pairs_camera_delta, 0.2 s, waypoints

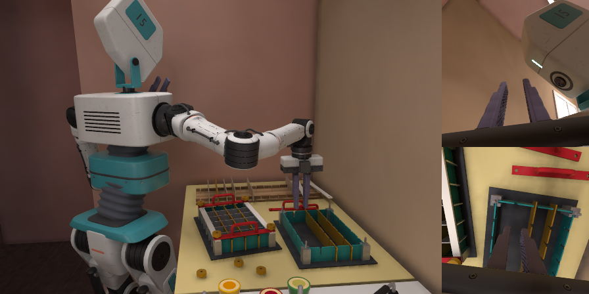R 268 193 1125, 4 98 21, 100 -5 7, 20. L -230 -261 1327, 48 -65 -59, -77 2 -64, 30. Base. Camera 1347, -3 -98 -21

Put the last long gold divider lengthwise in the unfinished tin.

R: position x=-33 y=-11 z=+39 rotation rx=+0.1 ry=-0.1 rz=+0.4 | L: position x=+0 y=+0 z=+0 | base forward=+0 left=+0 turn_left=+0.0
